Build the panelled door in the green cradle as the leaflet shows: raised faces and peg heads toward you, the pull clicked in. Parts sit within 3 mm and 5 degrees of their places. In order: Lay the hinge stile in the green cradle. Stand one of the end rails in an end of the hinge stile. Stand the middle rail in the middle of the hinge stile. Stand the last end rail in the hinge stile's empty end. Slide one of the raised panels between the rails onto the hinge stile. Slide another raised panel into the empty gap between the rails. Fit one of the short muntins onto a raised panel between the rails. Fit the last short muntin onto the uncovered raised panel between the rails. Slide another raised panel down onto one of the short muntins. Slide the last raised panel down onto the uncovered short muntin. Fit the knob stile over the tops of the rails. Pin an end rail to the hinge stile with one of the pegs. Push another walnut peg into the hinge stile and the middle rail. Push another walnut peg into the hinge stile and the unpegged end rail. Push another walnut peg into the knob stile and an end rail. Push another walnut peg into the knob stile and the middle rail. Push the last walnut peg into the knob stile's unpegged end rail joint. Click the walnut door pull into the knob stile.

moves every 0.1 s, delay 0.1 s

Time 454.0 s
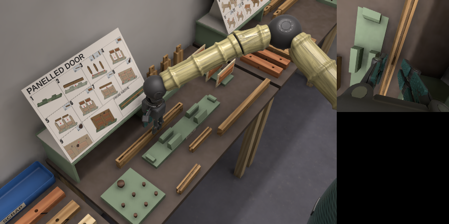C549 R483779472492599507423490564038e598680494

R498522501
R498521501e496513502
R499516500500499501500
R499510501
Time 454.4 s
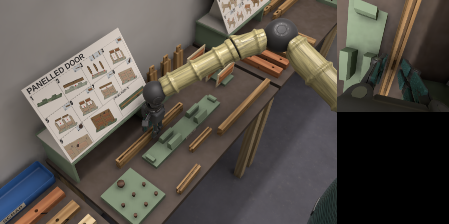C549 R482788472493600507423490564038e595685494

R500506500
R500503499
hold
R500500500
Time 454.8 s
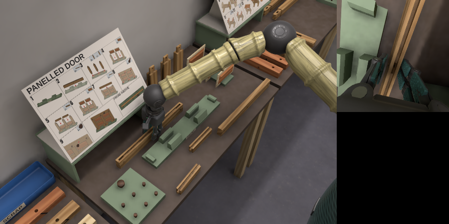C549 R482791472492599507423489563038e595686494

hold
hold
R500500500500500500462
hold
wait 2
